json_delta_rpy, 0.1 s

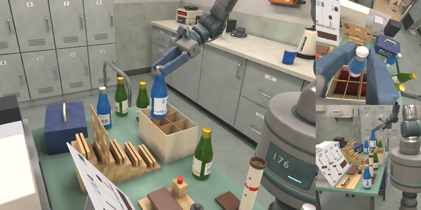R 342 -433 333, 83 -14 -53, -15 -99 1, 29. Base. Camera 840 244 628, -53 -71 -46, -81 58 3

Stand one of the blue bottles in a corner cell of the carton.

{"arm": {"position": {"x": -15.8, "y": 14.1, "z": -2.9}, "rotation": {"roll": -0.1, "pitch": -0.1, "yaw": 1.1}, "grip": 0.00}}
